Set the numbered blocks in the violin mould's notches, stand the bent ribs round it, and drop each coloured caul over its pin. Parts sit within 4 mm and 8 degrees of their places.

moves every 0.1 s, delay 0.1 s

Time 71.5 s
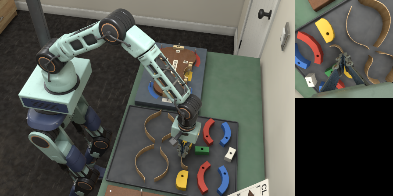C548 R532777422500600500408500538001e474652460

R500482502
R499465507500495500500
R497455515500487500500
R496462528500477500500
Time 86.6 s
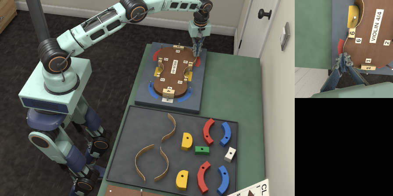C548 R559771566500600500401500486002e484678526

hold
hold
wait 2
R500493500
R499485496500498501500
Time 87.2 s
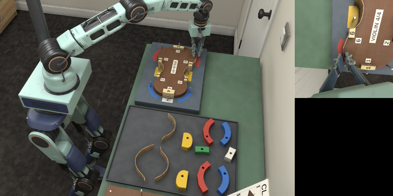C548 R559770566500600500401500486013e484678526

R494479478500489500500
R488480458500479500506e491453469
R485485446500472500500e490453460
R485494443500470500500
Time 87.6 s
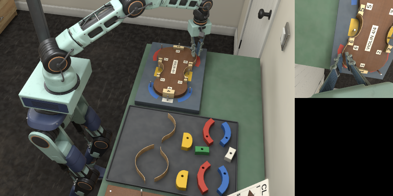C548 R557763556500600500405500470013e481666519

R484499442500470501500
R483500441500470501500
R484500442499470500500
R484500441499470500500
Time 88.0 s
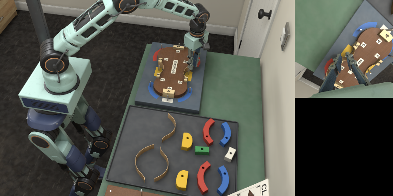C548 R550761531500600501427501431019e477651501

R484500443499470501500
R484500442499470501500
R485500442500470501500
R484500442500470501500
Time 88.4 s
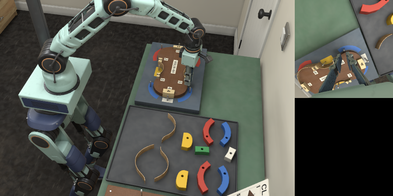C548 R543761505500600501466501406019e471643485

R484500441499470500500e486493463
R484500443499470500500
R484500441499470501500
R484501441500470501500
